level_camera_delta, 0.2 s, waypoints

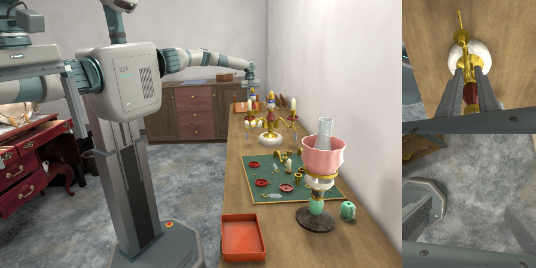R -298 152 392, 0 100 0, -61 0 -79, 128. L 311 456 1612, 0 96 -27, 100 0 2, 21. Base. Camera 594, -3 37 93, 100 9 0

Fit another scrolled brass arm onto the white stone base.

R500500500 L499481505 B500500500
